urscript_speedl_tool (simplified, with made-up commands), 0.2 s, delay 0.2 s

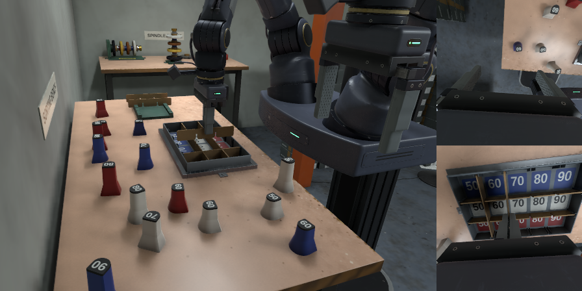R -12 297 766, 0 100 0, -34 0 94, 2. L 177 135 387, 0 100 0, -35 0 94, 110. Base. Camera 364, 2 41 91, 100 -5 0

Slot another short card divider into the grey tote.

right: speedl(in_tool([-0.001, -0.002, 0.045, 0.00, 0.00, 0.00]), a=5)
right: rq_move(254)
left: speedl(in_tool([0.000, 0.000, 0.000, 0.00, 0.00, 0.00]), a=5)
left: rq_move(0)
set_base([0.000, 0.000, 0.00])
